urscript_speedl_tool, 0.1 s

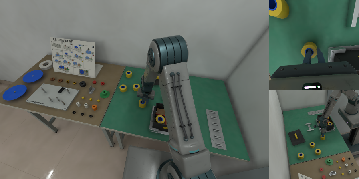R 75 728 499, -1 100 0, 97 1 -23, 19. Base. Camera 1570, 0 76 65, 100 0 0

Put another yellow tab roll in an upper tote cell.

speedl(in_tool([0.002, -0.001, -0.043, 0.00, 0.00, 0.00]), a=5)
rq_move(215)
set_base([0.000, 0.000, 0.00])
